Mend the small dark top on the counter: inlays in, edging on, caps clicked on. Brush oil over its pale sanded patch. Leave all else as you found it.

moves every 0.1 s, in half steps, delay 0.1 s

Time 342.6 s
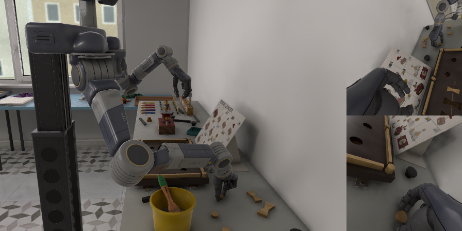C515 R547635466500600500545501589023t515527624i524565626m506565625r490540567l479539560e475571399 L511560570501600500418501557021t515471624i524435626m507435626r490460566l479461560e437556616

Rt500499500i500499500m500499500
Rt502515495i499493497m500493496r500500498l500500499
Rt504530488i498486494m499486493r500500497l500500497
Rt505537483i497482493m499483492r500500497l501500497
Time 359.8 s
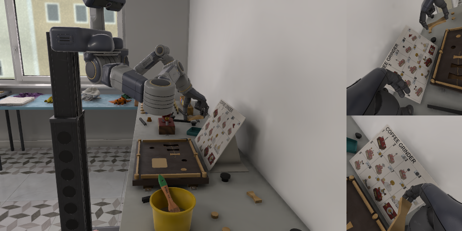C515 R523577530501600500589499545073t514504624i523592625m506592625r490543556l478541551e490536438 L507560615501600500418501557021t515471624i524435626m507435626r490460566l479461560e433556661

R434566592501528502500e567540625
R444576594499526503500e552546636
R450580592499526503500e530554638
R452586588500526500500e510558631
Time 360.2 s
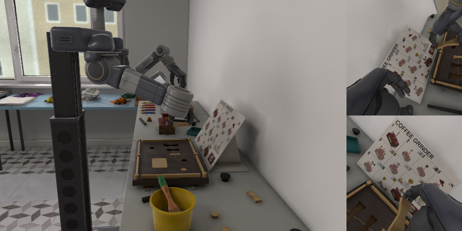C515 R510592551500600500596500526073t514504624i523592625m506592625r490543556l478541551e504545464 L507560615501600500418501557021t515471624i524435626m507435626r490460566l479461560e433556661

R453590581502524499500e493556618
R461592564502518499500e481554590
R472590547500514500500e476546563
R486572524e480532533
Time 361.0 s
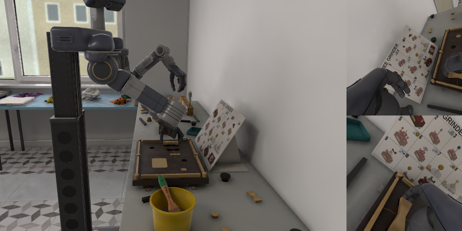C515 R500621569500600500600500508073t514504624i523592625m506592625r490543556l478541551e500562494 L507560615501600500418501557021t515471624i524435626m507435626r490460566l479461560e433556661

Rt502524499i500488501
hold
R502500499
R504504500
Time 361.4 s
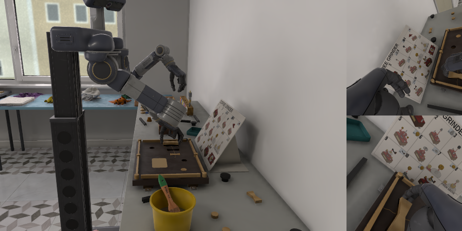C515 R500621569500600500600500509073t515504625i524592626m506592625r490543556l478541551e500562494 L507560615501600500418501557021t515471624i524435626m507435626r490460566l479461560e433556661

R503506498500502500500
R499506498
R497506499
R497506499
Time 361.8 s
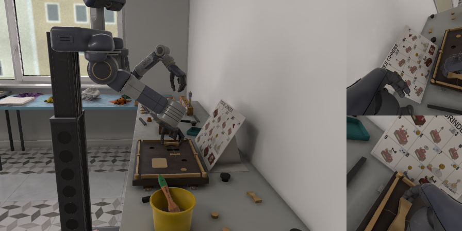C515 R501623570500600500600500508073t515504625i524592626m506592625r490543556l478541551e499563494 L507560615501600500418501557021t515471624i524435626m507435626r490460566l479461560e433556661

R498506497
R498506497
hold
hold
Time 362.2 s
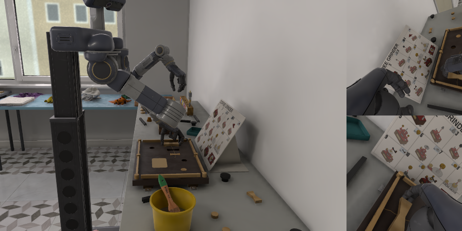C515 R501624570501600500600499508073t515504625i524591626m506591625r490543556l478541551e499563494 L507560615501600500418501557021t515471624i524435626m507435626r490460566l479461560e433556661

R498500497
R499496498498498501500
R499496498
hold
R498500497
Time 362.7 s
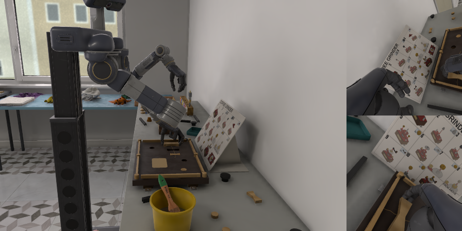C515 R501623570500600499600500509073t515504625i524591626m506592625r490543556l478541551e499563494 L507560615501600500418501557021t515471624i524435626m507435626r490460566l479461560e433556661

R498502497
R499504498
hold
hold
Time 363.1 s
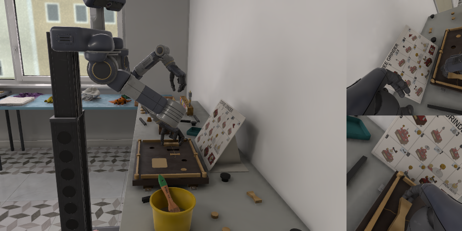C515 R501624569500600500600500509073t515504625i524591626m506591625r490543556l478541551e499563494 L507560615501600500418501557021t515471624i524435626m507435626r490460566l479461560e433556661

R497504499501500502500
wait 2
R497500499500500500500t501519499i500492500m500491500
R497498499t500506500i500497500m500497500
Rt500499500i500501500m500501500
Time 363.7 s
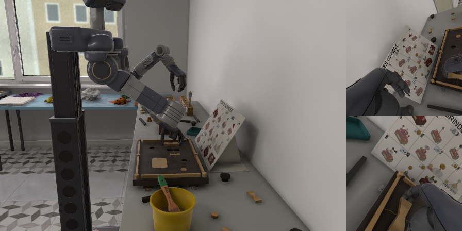C515 R501624570501600500600499508073t515504624i524592626m506592625r490543556l478541551e499563494 L507560615501600500418501557021t515471624i524435626m507435626r490460566l479461560e433556661

Rt500498500i500502500m500502500
Rt500497500i500503500m500503500
Ri500503500m500503500
R499498498t500498500
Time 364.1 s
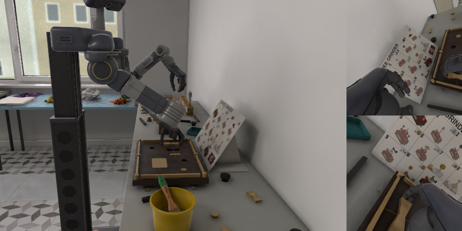C515 R501623570501600500600499508079t515500624i524594626m506594625r490543556l478541551e499563494 L507560615501600500418501557021t515471624i524435626m507435626r490460566l479461560e433556661

Rt500498500i499500500m500502500r500498504l500500502
Ri500499500m500501500l500499503
R499498498i501500500r500498507l501498506
R498490497i500501500
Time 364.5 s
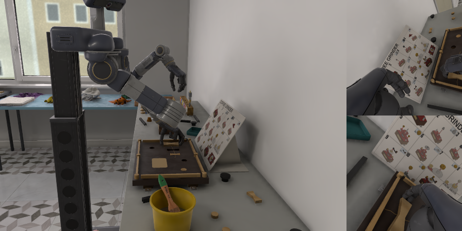C515 R501623570500600500600500508083t515498624i524595626m506596625r490541559l478541554e499563494 L507560615501600500418501557021t515471624i524435626m507435626r490460566l479461560e433556661

R498482497t500505500i500497500m500495500r500499506l501499505
R499482498501500502500t500513500i500489500m500488500e507488500
R499486498499500503500t500512500i500489500m500488500r500500502
R499492498500500504500t500510500i500490500m500490500
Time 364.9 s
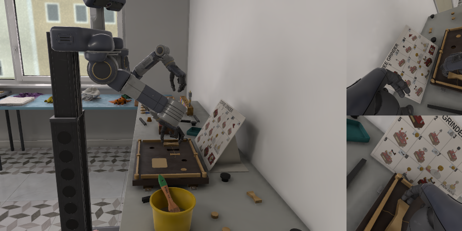C515 R501620570499600500600501508063t515508624i524586626m506586625r490540566l479539559e500561494 L507560615501600500418501557021t515471624i524435626m507435626r490460566l479461560e433556661

R499496498500500504500t500504500i500496500m500495500
R499500498t500499500i500501500m500500501
R499502498t500507500i500497500m500497500r500500499l500500499
R499506498t500502500i500497500m500498500r500501500l501500500
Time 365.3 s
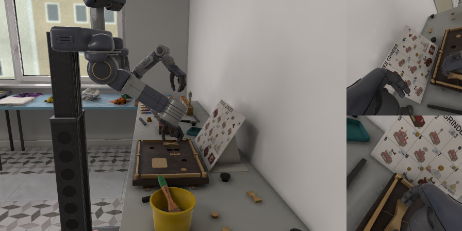C515 R501620570497600500600503508055t515512624i524583626m506582626r490540566l479539559e500562494 L507560615501600500418501557021t515471624i524435626m507435626r490460566l479461560e433556661

R499508498t500509499i500495499m500495499r500500499l500500499
R498510497t500498500i500499500m500501500r500500501l500500501
R495516496m500501500
R495522496i500501500
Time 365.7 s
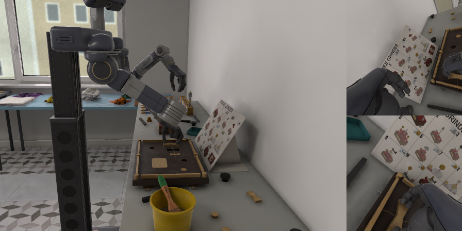C515 R501622570497600500600503508048t515517624i524579625m506579625r490540566l479539559e500562493 L507560615501600500418501557021t515471624i524435626m507435626r490460566l479461560e433556661

R495526496t500496501
R494526494t500497500m500502501
R493532492
R493534492i500502501
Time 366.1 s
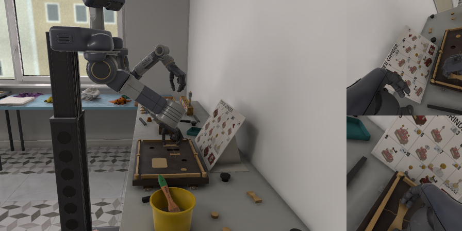C515 R501623570499600501600500508050t515513624i524579625m506578624r490540567l479539560e499563493 L506560615501600500418501557021t515471624i524435626m507435626r490460566l479461560e433556661

Rm501504502
hold
Ri500503501
Rm501505502
Ri500504501m501505503
R494528494t500495501i500508501m501510503
R497500499498500504500t500493501i500510501m501512503e505492504
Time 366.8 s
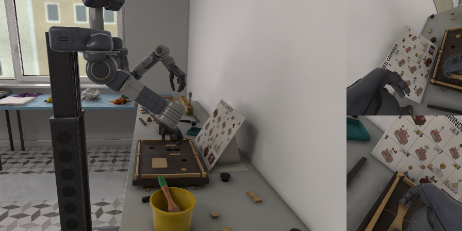C515 R501623570500600501600500508051t515513624i524579625m506578624r490540567l479539560e499564493 L506560615501600500418501557021t515471624i524435626m507435626r490460566l479461560e433556661

R503470494500502500500e512484500
R505458446502520499500t500490499i500512499m500519500e506494464
R496464386500540500500t500494499i500506499m499506498e493508425
R491480359500548500500i500502500m499500499e480516407
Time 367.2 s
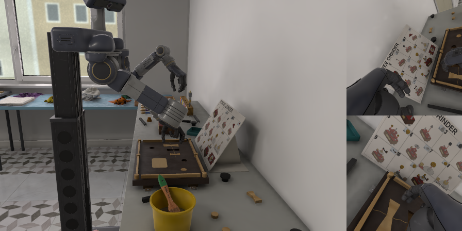C515 R502617558500600501600500493078t515502624i524594625m507597626r490540567l479539560e500563485 L507560616500600500418501557021t515471624i524435626m507435626r490460566l479461560e433556661

R493490358500550500500m500496499e474514404
R500494363498550501500e468508403
R511494366498550501500i500499500m500499500e462500400
R531496371498548501500e459490399
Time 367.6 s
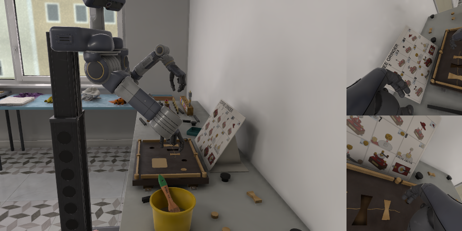C515 R502615528501600502591500457076t515501624i524592626m506593625r490540567l479539560e492565463 L507560615501600500418501557021t515471624i524435626m507435626r490460566l479461560e433556661

R553496376498546501500e460480405
R574496389498542501500e466476423
R593498406497538499500e475478445
R607500418497532499500e488476468
